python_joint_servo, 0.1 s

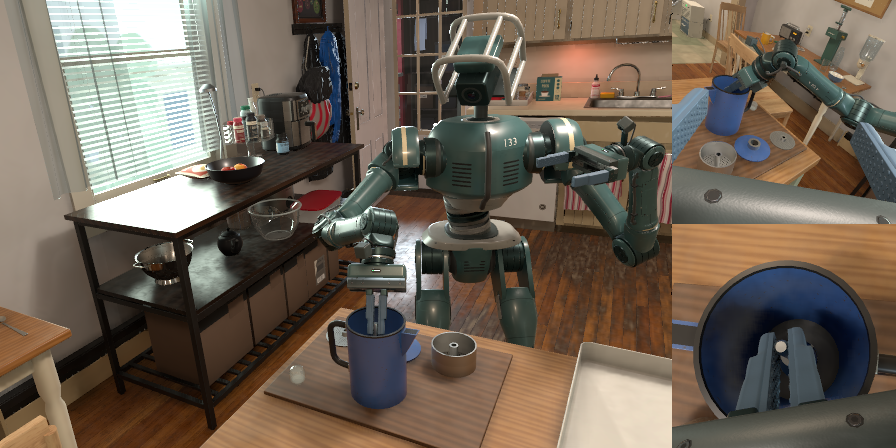R joints 56 38 -39 85 -141 81 32, 648 -299 150, 61 -5 -79, -9 -100 0, 9. L joints 37 24 0 127 -89 75 -7, 412 94 379, 31 -95 -7, -94 -32 11, 110. Torso joints 361. Base. Camera 1487 -274 673, -93 -10 -34, -8 99 -7
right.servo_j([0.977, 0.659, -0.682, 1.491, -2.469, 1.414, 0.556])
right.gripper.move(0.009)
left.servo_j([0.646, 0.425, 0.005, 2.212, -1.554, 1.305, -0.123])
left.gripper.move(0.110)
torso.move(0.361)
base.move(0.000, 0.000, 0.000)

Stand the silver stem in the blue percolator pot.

right.servo_j([0.976, 0.659, -0.682, 1.490, -2.470, 1.413, 0.557])
right.gripper.move(0.026)
